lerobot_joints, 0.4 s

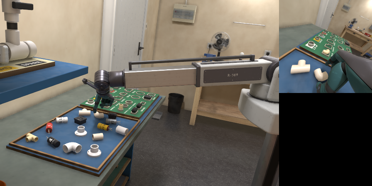R joints -5 81 294 -40 -86 123, 840 -59 868, 25 -8 -97, -31 -95 0, 34, tips 15 11 122, 15 85 123, 6 36 87, -9 32 78, -18 32 70. Torso joints 678. Base. Camera 622 1097 1337, 1 -95 -30, -99 -5 11
{"j1.pos": -5.0, "j2.pos": 81.0, "j3.pos": 293.9, "j4.pos": -39.7, "j5.pos": -85.5, "j6.pos": 122.8, "grip.pos": 37, "thumb_x.pos": 14.7, "thumb_y.pos": 10.9, "thumb_z.pos": 122.1, "index_x.pos": 15.0, "index_y.pos": 84.7, "index_z.pos": 122.8, "middle_x.pos": 6.5, "middle_y.pos": 36.0, "middle_z.pos": 86.6, "ring_x.pos": -8.7, "ring_y.pos": 31.5, "ring_z.pos": 78.0, "little_x.pos": -18.3, "little_y.pos": 32.4, "little_z.pos": 70.1, "t1.pos": 678.1, "forward.pos": 0.0, "left.pos": 0.0, "turn_left.pos": 0.0}

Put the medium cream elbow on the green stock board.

{"j1.pos": -4.9, "j2.pos": 80.9, "j3.pos": 294.0, "j4.pos": -39.4, "j5.pos": -85.5, "j6.pos": 122.6, "grip.pos": 36, "thumb_x.pos": 14.7, "thumb_y.pos": 12.4, "thumb_z.pos": 122.1, "index_x.pos": 14.9, "index_y.pos": 83.2, "index_z.pos": 123.0, "middle_x.pos": 6.4, "middle_y.pos": 36.3, "middle_z.pos": 86.1, "ring_x.pos": -8.7, "ring_y.pos": 30.8, "ring_z.pos": 76.9, "little_x.pos": -18.0, "little_y.pos": 32.7, "little_z.pos": 70.7, "t1.pos": 678.0, "forward.pos": 0.2, "left.pos": -0.1, "turn_left.pos": 0.0}
